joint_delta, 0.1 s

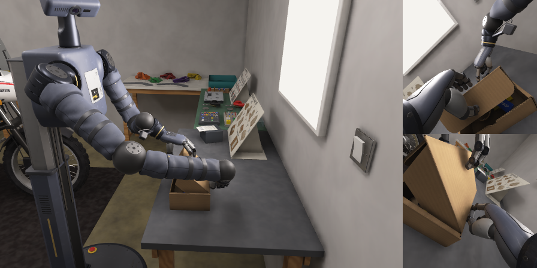R joints 54 24 -67 50 110 -63 -87, 584 -104 856, -1 17 -98, -2 98 17, 0, tips 33 78 94, 29 109 122, 5 40 64, -10 37 59, -22 37 55. L joints 22 12 -62 117 -21 -86 56, 454 -30 956, 30 -3 -95, -95 11 -30, 49, tips 14 -15 124, 21 -79 125, 4 -79 125, -12 -80 121, -28 -82 109. Torso joints 797. Base. Camera 527 -1066 1487, 0 93 -37, 100 1 2

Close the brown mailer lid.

R500499500497500499498500t500500500i501501499m500500501r500500500l500500501 L502502501496504504498495t500497500i500504500m500504500r500504500l500503500 B500500500
